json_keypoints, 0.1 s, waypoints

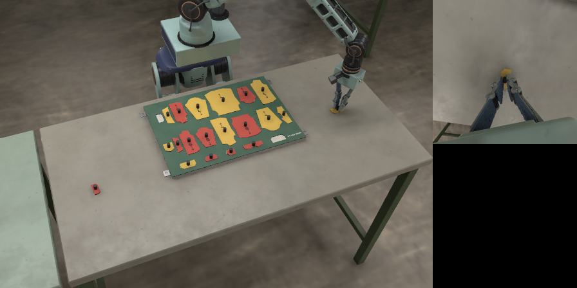R 444 440 18, 0 0 -100, -89 -46 0, 11. Base. Camera 1440 -466 1222, -61 24 -76, 35 94 2
{"arm": {"points": [444.3, 440.5, 138.3, 457.9, 447.5, 18.3, 430.6, 433.5, 18.3]}, "base": [0.0, 0.0, 0.000]}

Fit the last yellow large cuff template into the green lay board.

{"arm": {"points": [444.6, 439.4, 153.8, 453.6, 444.1, 33.8, 435.8, 434.9, 33.8]}}
